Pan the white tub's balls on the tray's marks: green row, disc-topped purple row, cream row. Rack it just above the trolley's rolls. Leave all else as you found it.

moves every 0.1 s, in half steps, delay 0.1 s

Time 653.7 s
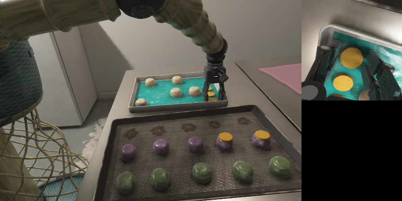C528 R559613451500600500400500503051e496496369

hold
R501500502500500500500
R501502502
hold
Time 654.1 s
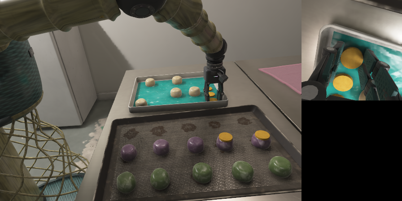C528 R559613451500600500400500503039e496496368

hold
hold
R503490501
R503474501
R500446500
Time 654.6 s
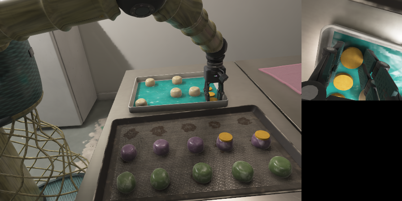C528 R559611451500600500400500503039e496495368

R495428491
R483430466
R470444439
R462468418
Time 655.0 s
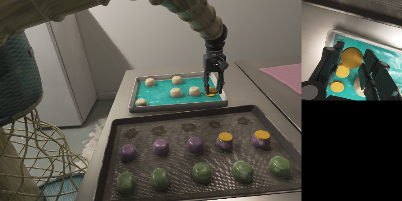C528 R556596444501600500400501503039e492484357

R459486409
R457498405
R455498404
R455500404
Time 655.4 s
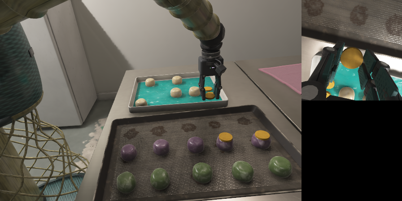C528 R546594423501600500400501503039e485480336

R455502404
R457506403
R457506405
R455508406
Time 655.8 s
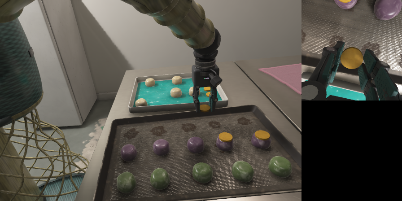C528 R538594404501600500400501503039e478479321

R455510406
R457516409
R462524418
R476536449
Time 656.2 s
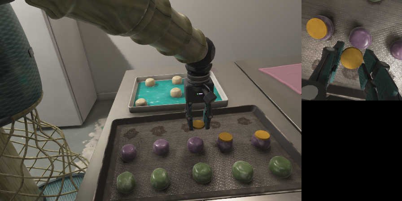C528 R527597382501600501400501503039e463483298

R490546480
R501540497
R501528502
R501512502
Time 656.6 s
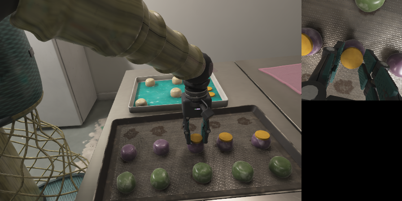C528 R526605379500600500400500503039e463486297

hold
hold
hold
R501502502500500500512
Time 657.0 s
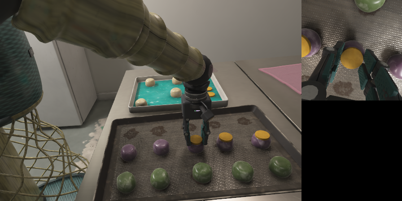C528 R526605379500600500400500503039e463486298

hold
hold
hold
R501494504
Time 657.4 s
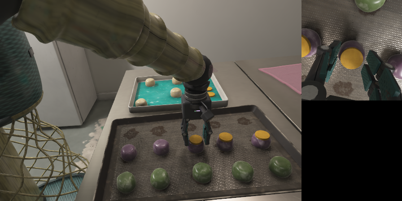C528 R526605379500600500400500503051e463486298

R501482504
R504464509
R508444521
R516446547
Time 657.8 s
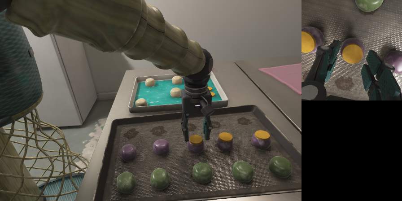C528 R526600380500600500400500503051e462484297

R528468579
R536490600498498501500
R536498606
R536498604500498500500
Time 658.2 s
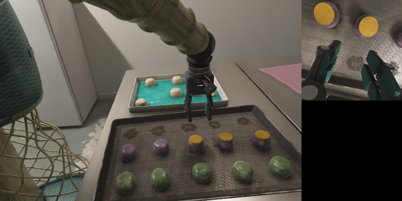C528 R533593400500600499400500502051e473478314

R535498602502496499500
R536498604502494499500
R536500606500492500500
R536500604500492500500
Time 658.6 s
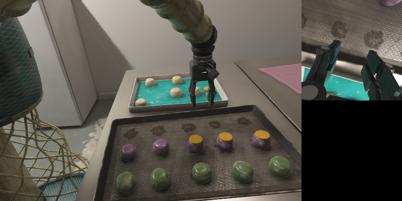C528 R540592422500600500400500498051e484477334

R536502604502492499500
R537502602501492497500
R537504602499492498500
R536504604500494500500
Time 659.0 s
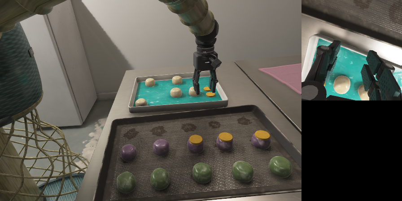C528 R548593444500600500400500492051e491480354

R536504604502496499500
R536506604501496497500
R535508602
R533510599
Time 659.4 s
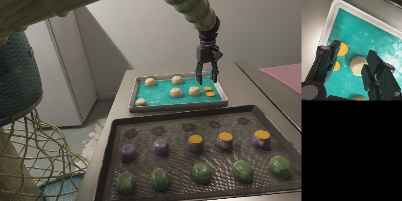C528 R555593466500600500401500489051e495486376

R532512590
R526516567
R514524537
R507522512
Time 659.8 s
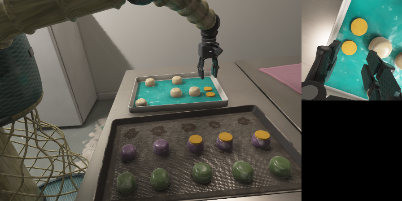C528 R560596481500600500401500490051e496493391

hold
hold
hold
hold
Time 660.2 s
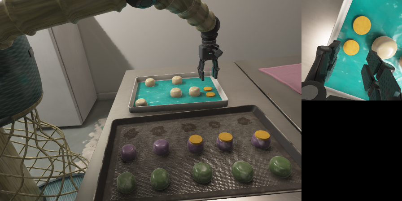C528 R560598481500600500401500489051e496493391

R503512501
R503526501
R503544503
R503556503
